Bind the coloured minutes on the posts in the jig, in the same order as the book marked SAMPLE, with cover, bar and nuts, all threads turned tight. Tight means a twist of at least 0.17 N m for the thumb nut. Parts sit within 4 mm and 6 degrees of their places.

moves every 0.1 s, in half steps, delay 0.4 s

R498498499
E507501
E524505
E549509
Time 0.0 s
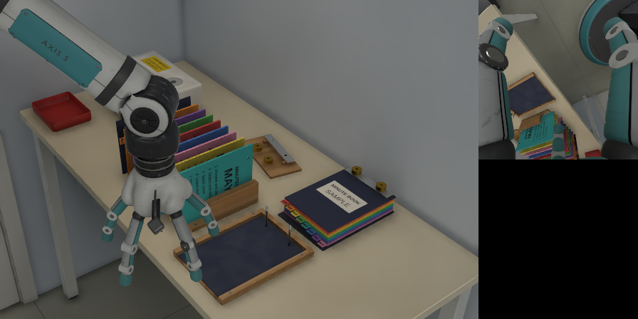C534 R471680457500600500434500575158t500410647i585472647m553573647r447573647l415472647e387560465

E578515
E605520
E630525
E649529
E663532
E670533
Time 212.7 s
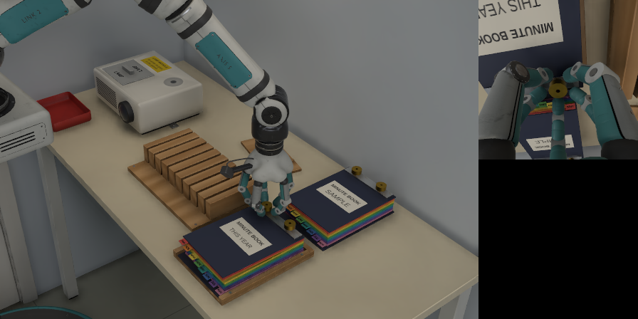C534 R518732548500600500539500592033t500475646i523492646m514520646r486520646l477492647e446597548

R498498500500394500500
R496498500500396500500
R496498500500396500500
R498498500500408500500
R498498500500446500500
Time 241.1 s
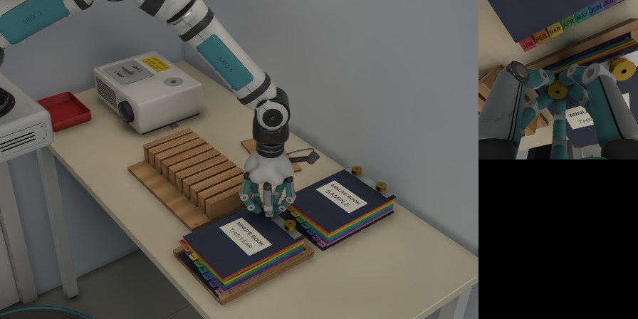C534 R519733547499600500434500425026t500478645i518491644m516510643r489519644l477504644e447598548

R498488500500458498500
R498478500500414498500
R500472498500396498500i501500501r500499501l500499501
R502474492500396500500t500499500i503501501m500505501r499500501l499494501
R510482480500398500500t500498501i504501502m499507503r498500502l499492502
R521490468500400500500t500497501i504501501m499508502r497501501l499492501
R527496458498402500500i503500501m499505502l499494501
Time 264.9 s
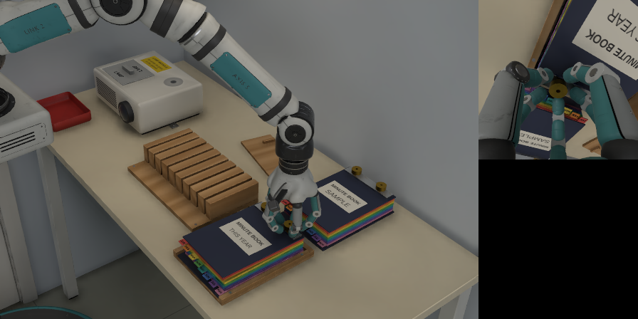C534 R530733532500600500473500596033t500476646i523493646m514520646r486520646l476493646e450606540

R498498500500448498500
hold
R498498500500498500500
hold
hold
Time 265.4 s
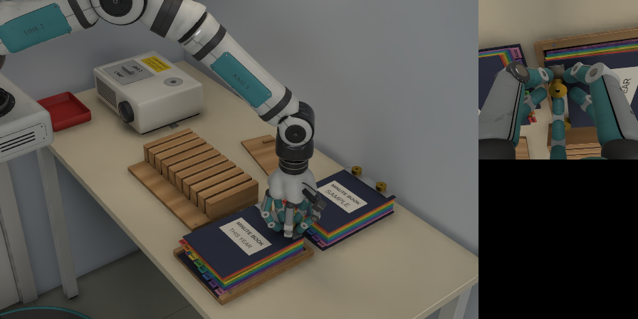C534 R530732532500600500408500538033t500476646i523493646m514520646r486520646l476493646e450606540

Rt500502500i499500500m499499500r501498500l502500500
R496496500500502500500t500504500i496501500m498497500r502496500l504501500
Rr503496500
R498498500500506498500t500504500m498497500r503496500l505501500
R498500502500542498500i497501500m498497500
R498498502500582500500t500503499i496501498m498497498r503496498l505501498
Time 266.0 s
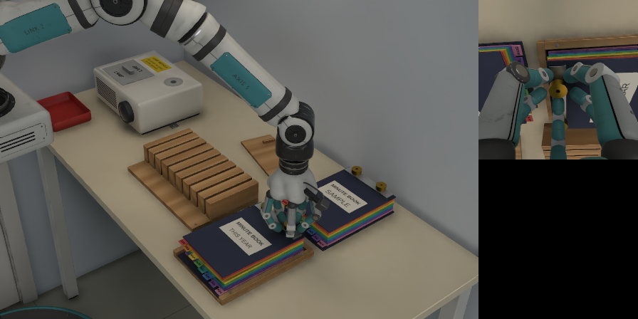C534 R530733532500600500407500536032t500477646i523493646m514520646r486519646l477493646e451606540

R498498500500602500500t500506497i491503496m495492496r505492495l509503495
R498498500500606500500t500510495i486505492m492489493r508488492l514505492
R498498500500606500500l513503493
R498498500500606500500t500508496i488505493m493492494
R496496500500606500500
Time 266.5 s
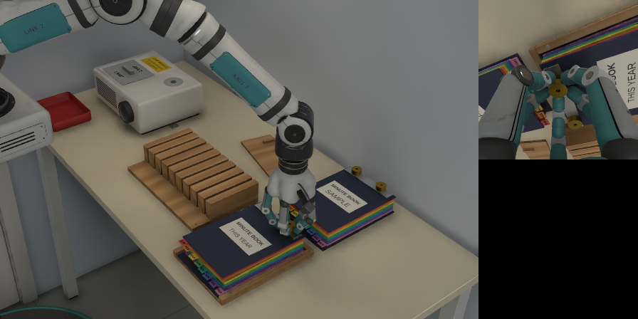C534 R530733532500600500422500563022t500481646i519494646m511516646r489516647l482494647e450606540

R496496500500606500500l513501493
R498496500500606500500
R496496500500606498500
R496496500500604498500
R496496500502604500500
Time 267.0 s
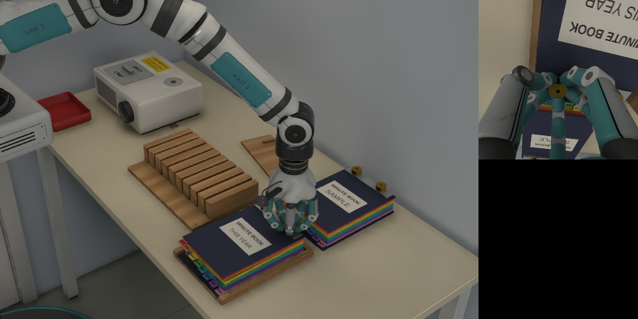C534 R530733532500600500520500598018t500483645i517494645m510514645r490514645l483495645e451606540

R496496500502606500500
R496496500500606500500
R498496500500606500500
R498496500500606500500
R498496500500606498500
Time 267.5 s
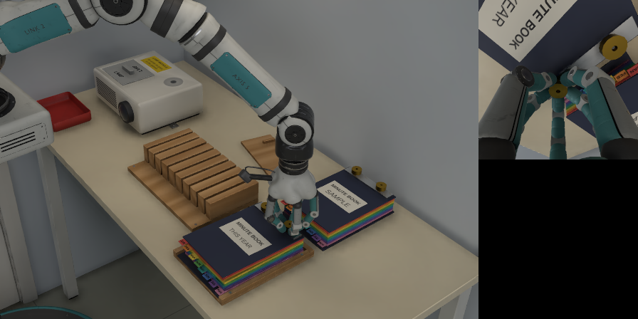C534 R530733532500600500592500538018t500483645i517495645m510514645r490514645l483495645e450606540

R498496500500606498500
R498496500502606498500
R498496500502606500500l513500493
R498496500500606500500
R498496502500606500500
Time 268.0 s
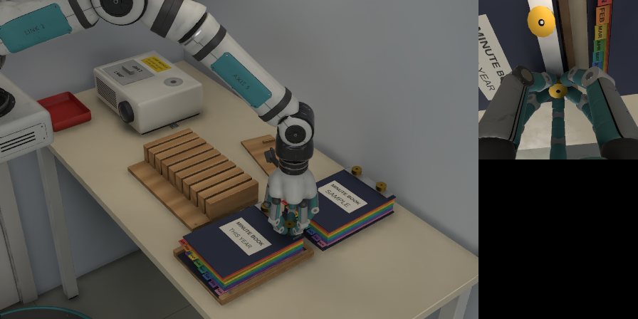C534 R530733532500600499583499444018t500483645i517495645m510514645r490514645l483495645e451606540

R498496502500604498500
R498496500500606498500
R498496500500606500500
R498496500500606500500
R498496500500606498500
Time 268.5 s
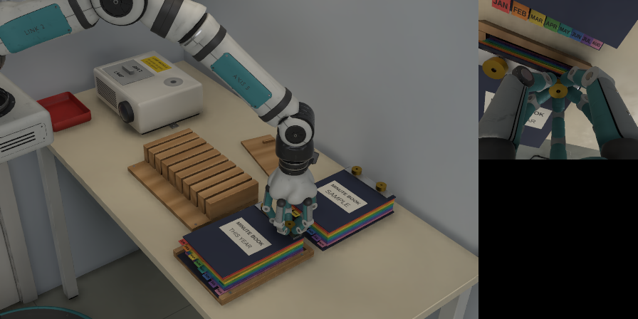C534 R530733532500600500499500400018t500483645i517495645m510514645r490514645l483495645e451607540

R498496500500606498500
R498496500500606500500m493493495r506491495l512500494
R498496500500578500500t500504498i494502497m496496497r503496497l506500497
R498494500500534500500t500499500i500501500m499500500r500499500l501500500
Ri501500500m500501500r499500500l499500500
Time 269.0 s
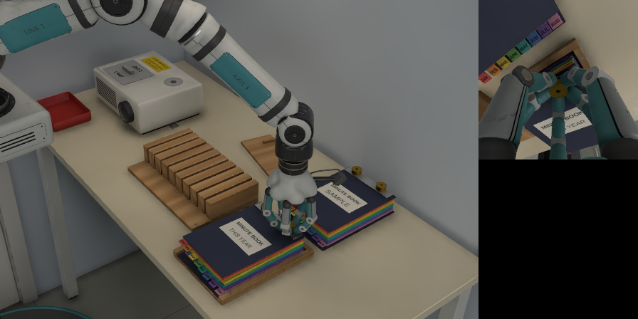C534 R530733532501600500416500446018t500483645i517494645m510514645r490514645l483495645e450606540

Rt500499500m500501500r499500500
R498496500500474500500i501500499m500501499r499500499l500499499
R498496500500432500500t500499499i502499499m501501499r499501499l499499499
R496498500500404500500t500497500i503499500m502502500r499503500l497498500
R496498500500396500500r499503499l497499500
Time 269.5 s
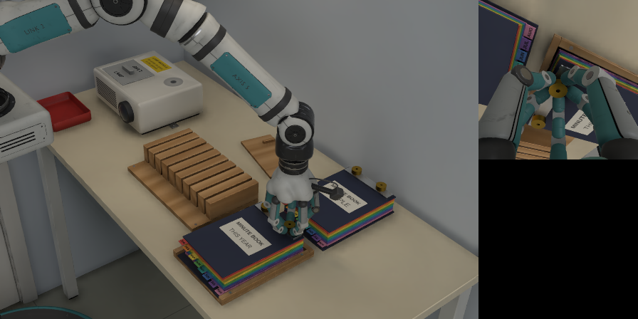C534 R530733532500600500401500487022t500481646i519494646m511515645r489515646l481495646e451606540

R498498500500394500500i501500500m501501500l498499500
R498498500500394500500t500498501i501499501m501501501r499502501
R498498500500394500500i502499501m501502501r499502501l498499501
R496498500500394500500t500498500r499501501
R496496500500394500500t500498500m501502501r499501501
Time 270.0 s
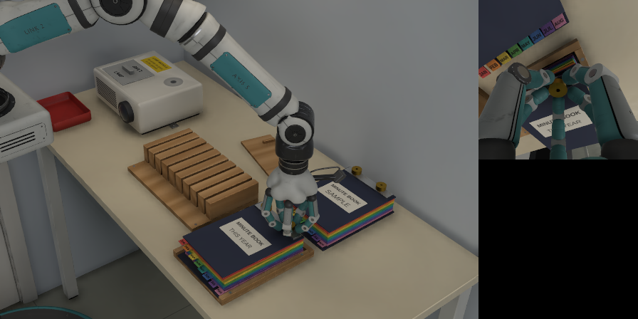C534 R530732532500600500434500425027t500478646i521493645m513517645r488518645l479493646e450606540

R498496502500396500500
R498498502500396500500
R498498500500394500500
R498498500500394500500
R498498500500394500500
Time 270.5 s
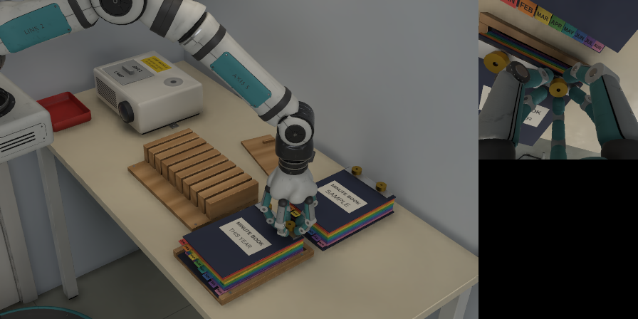C534 R530732532500600500517500401031t500476646i523493646m514519646r486519646l477493646e450606540

R498498500500394500500
R498496500500396500500
R496496500500396500500
R496498500500394500500
R498498500500394498500
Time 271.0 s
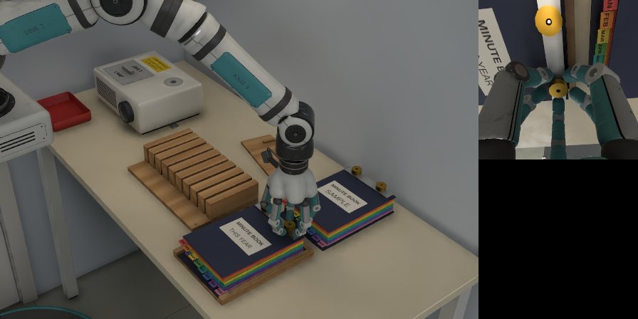C534 R530733532500600500595500469033t500475646i523493646m514519646r486520647l477492646e451606540

R498498500498394498500
R498496500498394500500
R498496502500394500500
R498498500500396500500
R498498500498396500500
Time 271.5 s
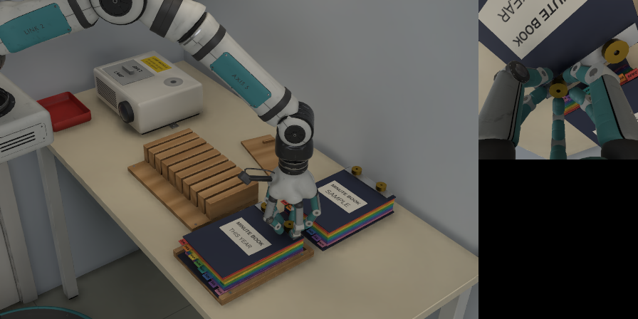C534 R530732532501600500579499562033t500475646i523493646m514519646r486520647l477492646e450606540

R498498500498394500500
R498498500500394500500
R496498500500394500500
R496498500500394500500
R498496502500396500500
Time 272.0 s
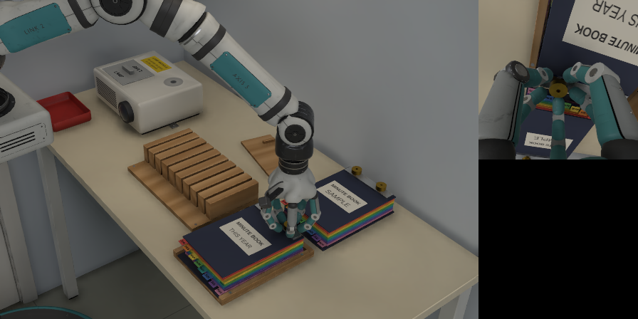C534 R530732532500600500492500600033t500475646i523493646m514519646r486520647l477492646e450606540

R498496500500408500500
R498498500500446500500
hold
hold
Rr500499499
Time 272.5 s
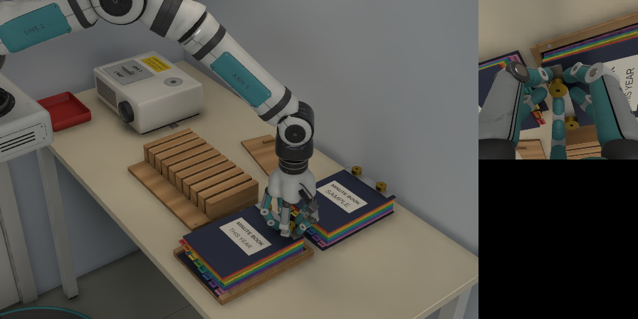C534 R530732532500600500413500550033t500475646i523493646m514519646r486520647l477492646e450606540

Rt500504500i497501500m498498500r502496499l503501500
Rm498497500r503496500l504501500
Rt500504500i496501500m498497500
Rt500504500i496501500m498497500r502497500l505502500
Rt500504500i496501500m497497500r502497500l504502500
Rt500501500i499500500m500499500r501499500l501500500
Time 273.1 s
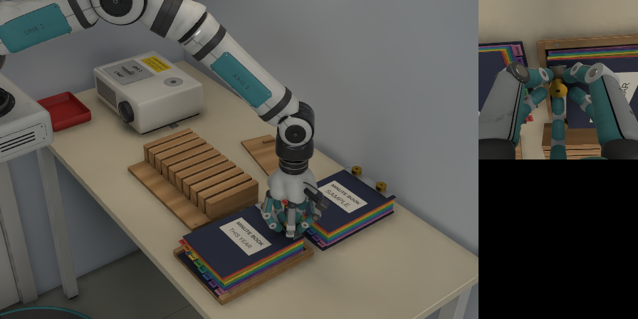C534 R530733532500600500407500536030t500477646i522493646m514519646r487518646l478493646e450606540

Rt500505497i492503496m495493496r506492495l508503495
Rt500512493i484506490m490486490r511484489l517505489
Rt500516490i478507485m487482485r514480484l522507485
Rt500512493i483506489m490486490r512484488l517506489
R498496500
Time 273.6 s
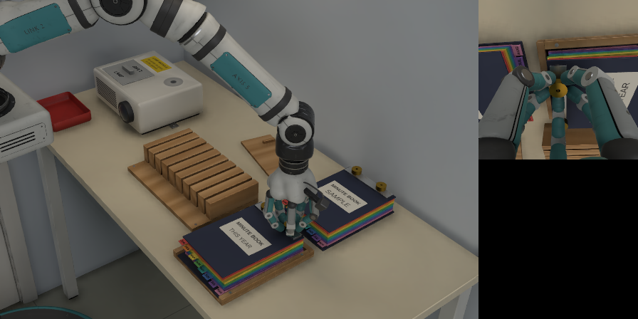C534 R530732532500600500407500536022t500481647i518494646m511515646r489516647l482494647e450606540

R498498500500502498500
R498498500500528498500
R498500500500562500500r511483488
R498500500500584500500i484508490r510483489l518504490
R498500500500590500500t500512493i484509489m488488490r510482488l518502489
R496500500500590500500t500513493i483510488m486487489r510481487l520502489
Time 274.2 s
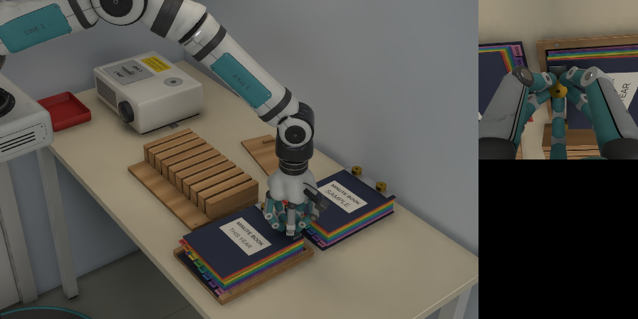C534 R530733532500600500407500537018t500483645i516494645m510513645r490514646l484495645e450606540

R496500500500592500500i482511488
R498500500500592500500t500515491i480512486m485485487r512479485l522503486
R498500500500592500500t500517489i478512483m484482484r514477482l525503483
R496500500500590500500i477513483m483482484
R496500500500590500500
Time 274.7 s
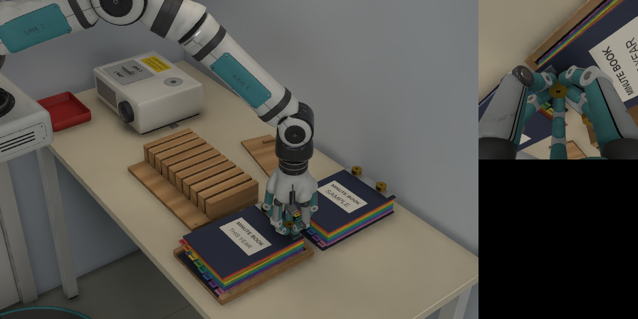C534 R530733532500600500454500589018t500483645i516493645m511513645r491514645l484496645e451607540

R496498500500592500500l525502484
R496498500500592500500
R496498500500592498500
R496498500500592498500
R498498500502592500500
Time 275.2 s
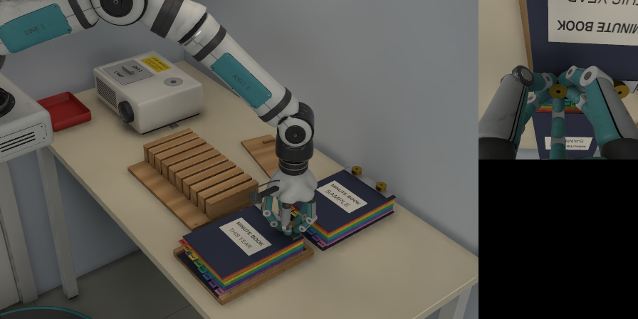C534 R530733532500600500528500596017t500483645i516493645m511513645r490514645l484496645e451607540

R498498500502592500500i478514483m482483484l526501484
R498498500500592500500
R498498500500592500500
R498498500500592500500
R498498500500592500500
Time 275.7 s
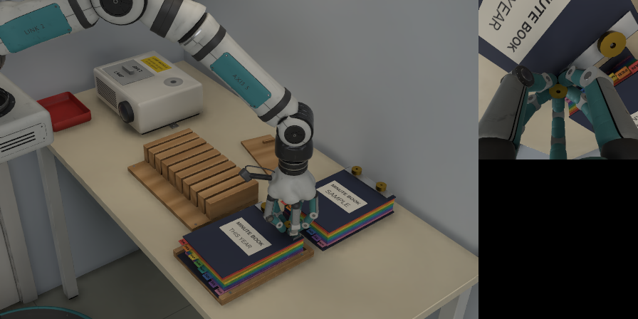C534 R530733532500600500594500534017t500483645i516493645m511513645r490514645l484496645e451607540

R498498500500574498500i478515483l526500484
R498498500500550498500
R498498500500536500500
R498498500500532500500
R498498500500530500500
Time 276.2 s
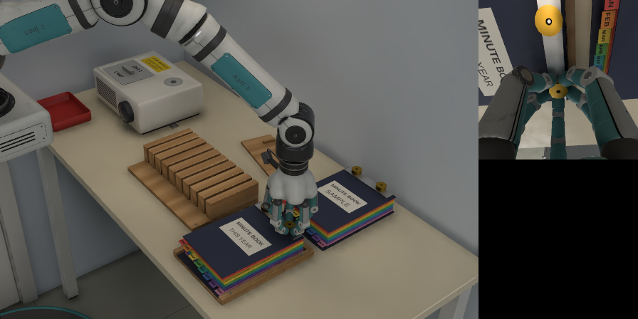C534 R530733532500600500588500452017t500483645i516493645m511513645r490514645l484496645e451607540

R498498500500530500500t500516490i478516483m482483484r515477481l526499483
R498498500500530500500
R498498500500532498500
R498498500500532498500
R498498500500532500500
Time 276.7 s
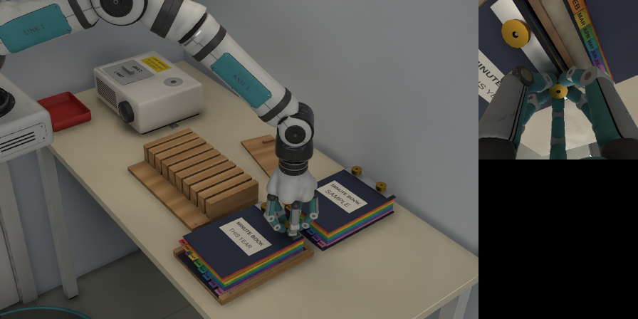C534 R530733532500600500567500425017t500483645i516493645m510513645r490513645l484496645e451607540

R498498500500532500500
R498498500500494500500m480484484l526498484
hold
Ri477516482m479485484l527496484
hold
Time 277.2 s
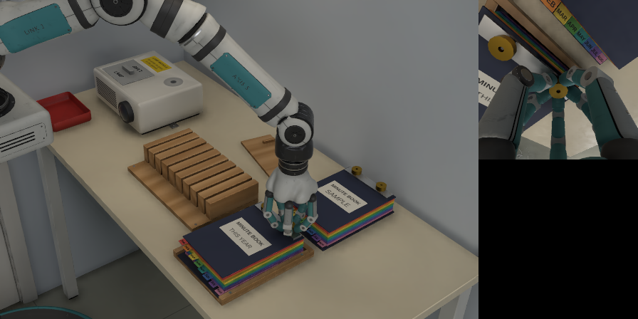C534 R530733532500600499541499409017t500483645i516493645m511512645r491514645l484496645e451607540

hold
Rt500513493i482512487m487487489r512482487l520502488
Rt500504498i493504497m495496497r504494497l508500497
Rt500499500i500499500m500501500r499500500l500499500
Ri501500500l500499500
Rt500499499m500501499r499500499l500499499
Ri501501499m500501499r500500499l500499499
Rt500498500i503501500m501502500r499502500l498498500
Rt500497500i503501499m501503500r498502500l497498500
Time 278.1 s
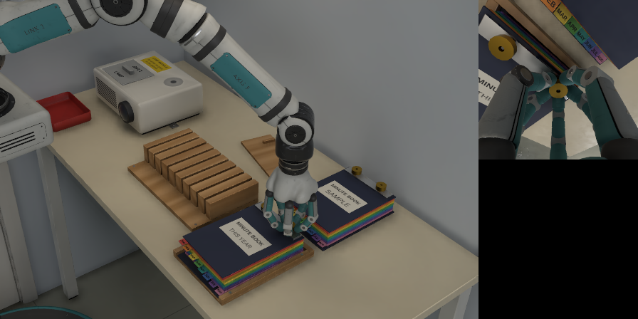C534 R530733532500600500544500410020t500482645i517492646m512514645r489515646l483496646e451607540

Rt500498500i502500500m501502500r498502500
Rm500501500r498502500l499499500
Rr500501500
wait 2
R498484500l500501500
R498472500
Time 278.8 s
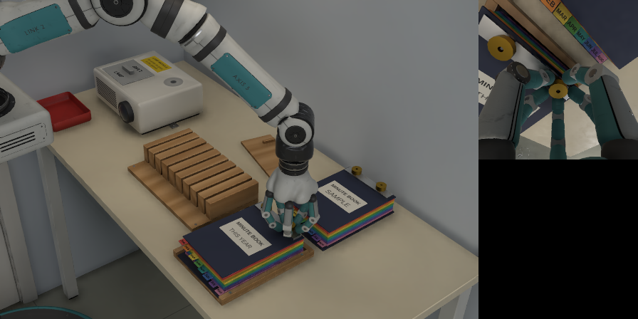C534 R530733532500600499543500410027t500479645i521493645m513517645r487517645l480493645e451607540

R496460500t500499501i501500501m501501501r499501501l498500501
R494454498t500496501i504499501m502504501r497504501l496498501
R490440496t500492501i507498501m504507501r495507501l492497501
R488426492t500490501i509497501m506509501r494508501l491496501
R478418486
R470418479
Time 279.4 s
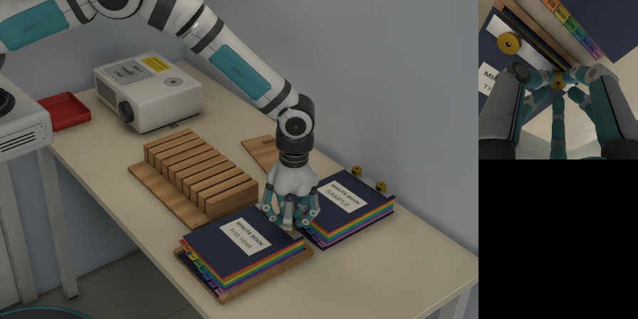C534 R530727531500600499543499410028t500478645i522493646m513517645r487518645l479494646e449604540

R460426475
R459436471l499500500
R462450475
R472464481
R484482490
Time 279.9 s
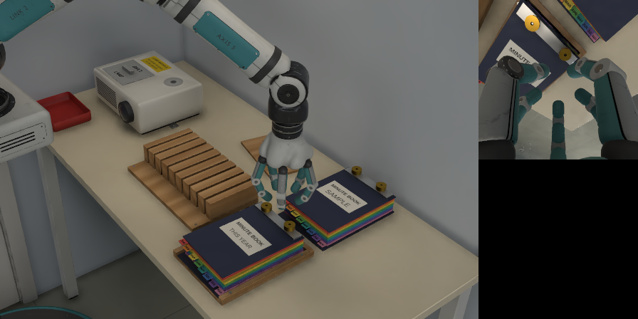C534 R525708528501600500543499410049t500468646i531490647m519526646r481526647l470490647e441591540

R492492496
hold
hold
hold
hold
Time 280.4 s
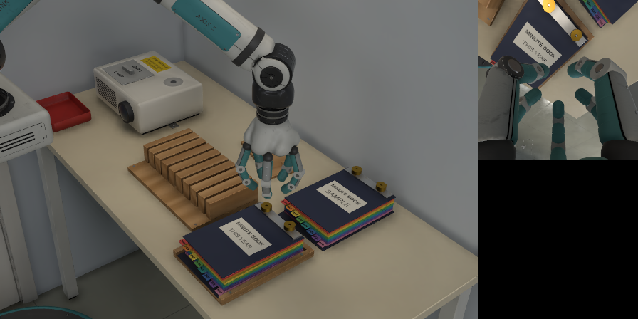C534 R518698523500600500543499410049t500467646i531490647m519527646r481526647l469490647e432582538

hold
R498498500
hold
hold
hold
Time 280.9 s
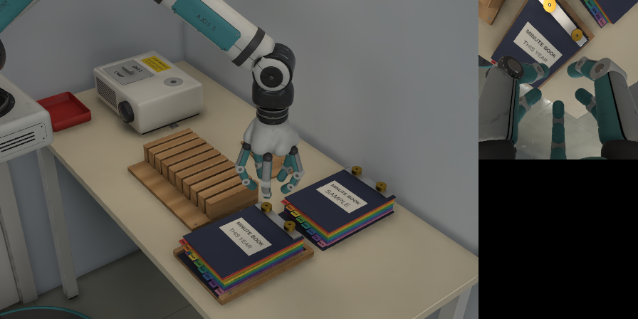C534 R518698523500600500543500410049t500467646i531490647m519527646r481526647l469490647e432582538

hold
hold
hold
hold
hold
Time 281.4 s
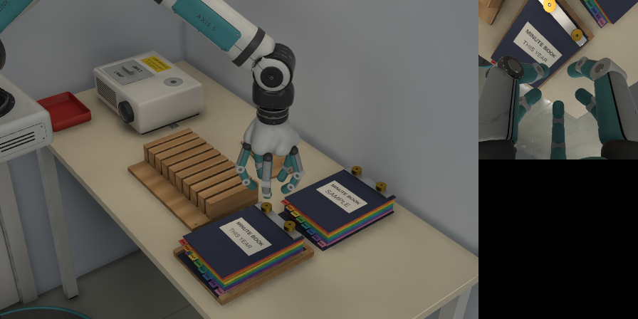C534 R518698523500600500543500410049t500467646i531490647m519527646r481526647l469490647e433582538

hold
hold
hold
hold
hold
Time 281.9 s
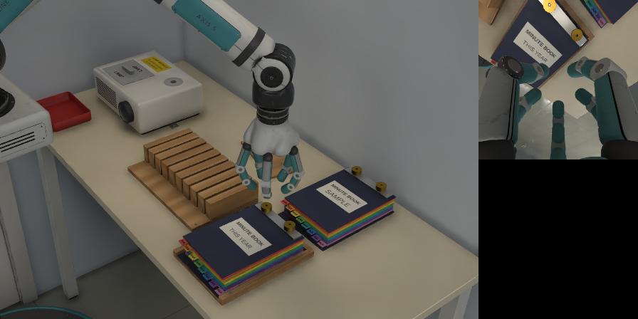C534 R518698523500600499543500410049t500467646i531490647m519527646r481526647l469490647e433582538

done
